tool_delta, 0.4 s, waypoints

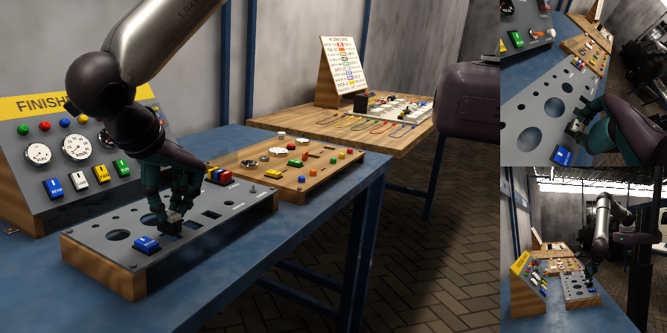R -116 275 556, 0 100 0, 57 0 82, 15, tips 15 32 123, 24 62 125, 7 62 125, -10 42 56, -22 42 51. Base. Camera 335, 1 33 94, 100 -4 0

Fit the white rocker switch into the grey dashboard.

R500502500499500500485t504527489i497487495m499486494r500501500l500500500 B499500500
